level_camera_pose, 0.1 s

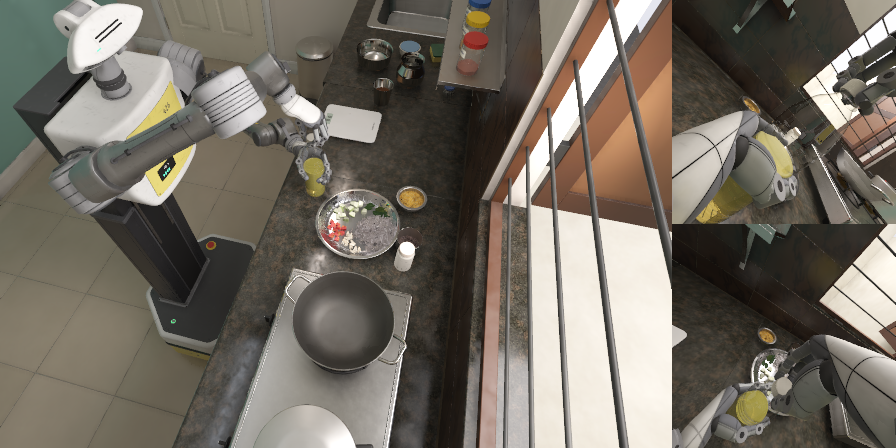R -66 845 871, -1 100 1, 92 2 -38, 21, tips 16 34 135, 28 70 134, 7 72 134, -11 57 130. L -64 979 837, 2 9 -100, -100 -2 -2, 38, tips 15 -29 131, 25 -97 138, 6 -68 136, -12 -82 131. Camera 1094, 1 83 56, 100 -1 0
R483711468499600501592502462021t500500500i500500500m500500500r500500500 L484745459502509400400498498038t500500500i500500500m500500500r500500500

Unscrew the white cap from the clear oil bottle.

R484711468500600500593500462006t509544479i495479492m499479489 L484746460502510400400499498023t501477495i501509501m500507498r500503500
